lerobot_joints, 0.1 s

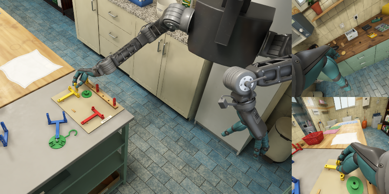R joints -38 30 29 109 -13 -57 132, 325 -674 97, 65 -25 -72, -34 -94 1, 5, tips 15 36 124, 24 56 125, 6 56 125, -10 43 55. L joints 128 24 -122 85 97 -98 127, 590 191 466, 5 -9 -99, -24 -97 7, 96, tips 15 12 123, 21 -106 124, 4 -106 125, -13 -107 122. Torso joints 508. Base. Camera 1172 71 1149, -65 -25 -72, -43 90 8
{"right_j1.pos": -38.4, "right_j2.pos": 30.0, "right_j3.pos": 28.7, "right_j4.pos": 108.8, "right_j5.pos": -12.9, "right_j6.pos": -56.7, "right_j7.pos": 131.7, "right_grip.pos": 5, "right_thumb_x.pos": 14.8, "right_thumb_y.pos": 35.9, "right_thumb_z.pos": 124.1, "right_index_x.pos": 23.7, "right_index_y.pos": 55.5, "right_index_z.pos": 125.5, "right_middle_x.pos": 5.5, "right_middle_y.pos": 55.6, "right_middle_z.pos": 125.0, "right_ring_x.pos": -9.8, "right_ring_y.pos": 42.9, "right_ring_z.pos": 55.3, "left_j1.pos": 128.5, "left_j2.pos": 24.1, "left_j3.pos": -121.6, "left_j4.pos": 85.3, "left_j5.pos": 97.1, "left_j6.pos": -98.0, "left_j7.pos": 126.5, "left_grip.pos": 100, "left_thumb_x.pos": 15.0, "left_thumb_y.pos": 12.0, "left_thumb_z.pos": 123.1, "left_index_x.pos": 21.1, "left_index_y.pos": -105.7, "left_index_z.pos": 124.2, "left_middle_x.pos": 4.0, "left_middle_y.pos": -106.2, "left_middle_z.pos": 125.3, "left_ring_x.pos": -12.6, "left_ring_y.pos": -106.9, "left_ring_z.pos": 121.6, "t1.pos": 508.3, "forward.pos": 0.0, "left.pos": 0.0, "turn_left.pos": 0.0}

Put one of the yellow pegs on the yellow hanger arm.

{"right_j1.pos": -37.7, "right_j2.pos": 28.2, "right_j3.pos": 27.7, "right_j4.pos": 108.8, "right_j5.pos": -17.3, "right_j6.pos": -56.4, "right_j7.pos": 133.4, "right_grip.pos": 0, "right_thumb_x.pos": 17.5, "right_thumb_y.pos": 57.5, "right_thumb_z.pos": 115.5, "right_index_x.pos": 21.5, "right_index_y.pos": 44.9, "right_index_z.pos": 121.4, "right_middle_x.pos": 5.3, "right_middle_y.pos": 46.0, "right_middle_z.pos": 120.3, "right_ring_x.pos": -9.8, "right_ring_y.pos": 42.9, "right_ring_z.pos": 55.2, "left_j1.pos": 128.5, "left_j2.pos": 24.1, "left_j3.pos": -121.6, "left_j4.pos": 85.4, "left_j5.pos": 97.1, "left_j6.pos": -98.0, "left_j7.pos": 126.5, "left_grip.pos": 100, "left_thumb_x.pos": 15.0, "left_thumb_y.pos": 12.0, "left_thumb_z.pos": 123.1, "left_index_x.pos": 21.1, "left_index_y.pos": -105.7, "left_index_z.pos": 124.2, "left_middle_x.pos": 4.0, "left_middle_y.pos": -106.2, "left_middle_z.pos": 125.3, "left_ring_x.pos": -12.6, "left_ring_y.pos": -106.9, "left_ring_z.pos": 121.5, "t1.pos": 508.2, "forward.pos": 0.0, "left.pos": 0.0, "turn_left.pos": 0.0}
